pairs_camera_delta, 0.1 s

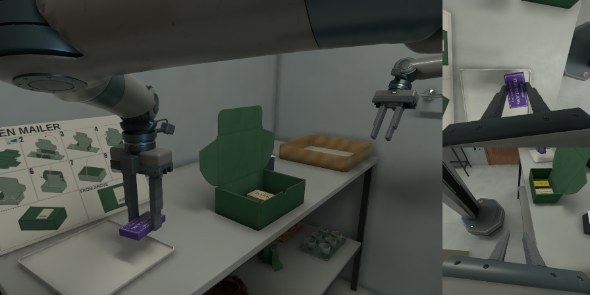R 534 -40 1013, -43 88 -18, -60 -13 79, 36. L -169 162 672, 0 97 25, 90 11 -41, 51. Base. Camera 1161, 1 -97 -24

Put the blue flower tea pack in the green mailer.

R: position x=+0 y=+0 z=+1 | L: position x=+47 y=-35 z=+19 rotation rx=+0.0 ry=-12.1 rz=-3.0 grip=-2 | base forward=+0 left=+0 turn_left=+0.0
